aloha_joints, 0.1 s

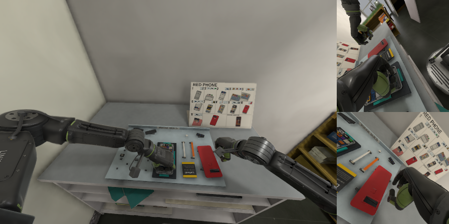R joints 34 56 -40 131 40 -81 48, 425 -214 70, 1 1 -100, 99 14 1, 5, tips 17 33 106, 18 61 108, 6 44 75, -10 40 66, -21 39 60. L joints 92 40 -114 119 86 -32 -11, 352 39 34, 1 0 -100, -5 100 0, 0, tips 17 -35 106, 19 -55 108, 6 -44 69, -10 -41 61, -21 -40 55. Torso joints 377. Base. Camera 108 5 559, 79 6 -61, 7 -100 0
[1.609, 0.704, -1.996, 2.082, 1.505, -0.567, -0.191, 0.00, 0.017, -0.035, 0.106, 0.019, -0.055, 0.108, 0.006, -0.044, 0.069, -0.010, -0.041, 0.061, -0.021, -0.040, 0.055, 0.592, 0.983, -0.702, 2.286, 0.694, -1.421, 0.841, 0.05, 0.017, 0.033, 0.106, 0.018, 0.061, 0.108, 0.006, 0.044, 0.075, -0.010, 0.040, 0.066, -0.021, 0.039, 0.060, 0.377, 0.000, 0.000, 0.000]

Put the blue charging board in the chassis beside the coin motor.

[1.596, 0.697, -1.996, 2.069, 1.537, -0.568, -0.251, 0.00, 0.017, -0.037, 0.105, 0.019, -0.052, 0.107, 0.006, -0.044, 0.069, -0.010, -0.041, 0.061, -0.021, -0.040, 0.056, 0.592, 0.983, -0.702, 2.285, 0.694, -1.421, 0.841, 0.05, 0.018, 0.033, 0.106, 0.018, 0.062, 0.108, 0.006, 0.044, 0.074, -0.010, 0.040, 0.066, -0.022, 0.039, 0.059, 0.377, 0.000, 0.000, 0.000]
